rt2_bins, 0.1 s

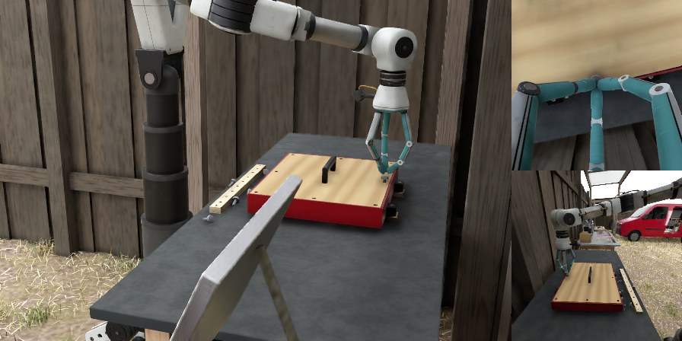R 698 -174 92, 0 0 -100, 67 74 0, 3, tips 0 -8 198, 7 4 198, -6 3 198. Base. Camera 890 -1595 521, -33 90 -30, 94 35 0

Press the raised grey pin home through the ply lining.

0 127 128 126 128 128 128 255 128 137 124 118 122 123 138 122 123 128 128 128
